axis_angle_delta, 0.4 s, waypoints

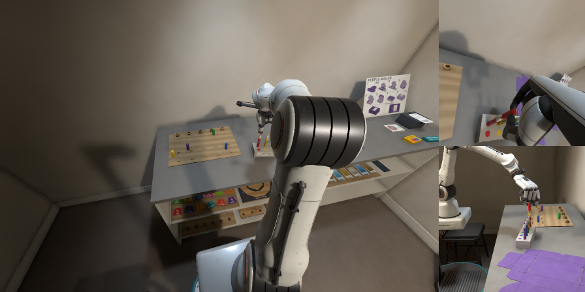R 643 -264 982, -2 -9 -100, 77 -64 4, 4, tips 25 47 154, 26 80 157, 9 64 89, -14 61 79, -31 60 72. Base. Camera 21 136 1519, 70 -17 -69, -24 -97 0

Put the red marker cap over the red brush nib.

position: 0.0 0.0 -2.2; rotation: 0.43 0.39 0.82 0.4; gripper: 0.0; thumb: 0.1 0.6 -0.2; index: 0.1 -0.6 -0.3; middle: 0.0 0.0 0.0; ring: 0.0 0.0 0.0; little: 0.1 0.0 0.0
base: 0.0 0.0 0.0
